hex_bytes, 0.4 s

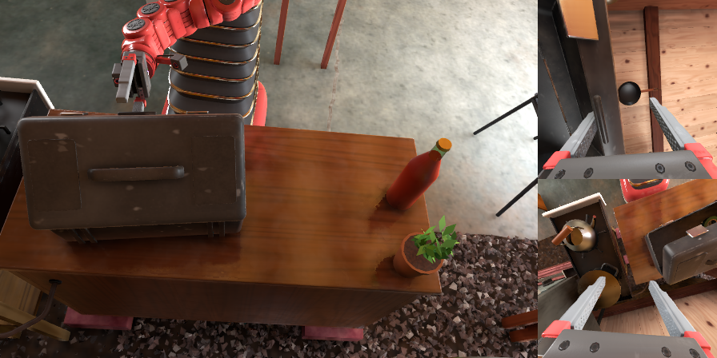R -506 498 426, 0 100 0, 91 0 -41, 80. L -196 565 434, 7 -16 -98, -1 -99 16, 80. Camera 849, 8 87 49, 100 -9 0

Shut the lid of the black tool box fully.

7FC8048068008007FE0008005B36F3D47804804008
